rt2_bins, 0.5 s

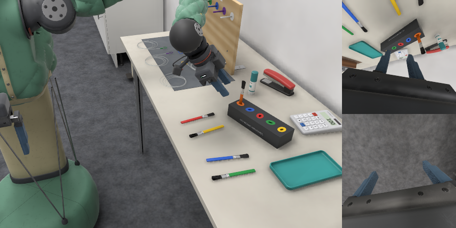R 673 91 229, 0 0 -100, 0 100 0, 110. L 496 692 173, 9 59 -80, -83 49 27, 40. Camera 1227 278 666, -77 26 -59, 31 95 0

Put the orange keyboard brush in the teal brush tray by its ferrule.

0 128 128 128 128 128 128 0 108 142 112 159 98 183 162
